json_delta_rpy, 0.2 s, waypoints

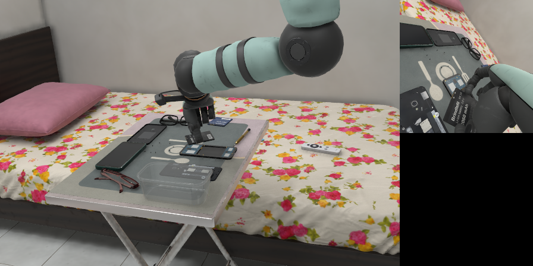R 270 196 78, 4 -12 -99, 97 26 0, 32, tips 16 14 111, 24 78 112, 5 44 66, -12 42 58, -28 40 53. Base. Camera -760 -7 521, 91 17 -38, 16 -98 -6

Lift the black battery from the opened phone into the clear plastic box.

{"arm": {"position": {"x": -29.9, "y": 5.6, "z": 12.7}, "rotation": {"roll": -2.4, "pitch": -0.5, "yaw": 11.8}, "grip": 0.18, "thumb": {"thumb_x": 0.8, "thumb_y": 4.1, "thumb_z": -0.8}, "index": {"index_x": 0.1, "index_y": -4.0, "index_z": -0.9}, "middle": {"middle_x": 0.0, "middle_y": 0.0, "middle_z": 0.3}, "ring": {"ring_x": 0.1, "ring_y": 0.1, "ring_z": 0.0}, "little": {"little_x": 0.2, "little_y": 0.1, "little_z": 0.0}}}
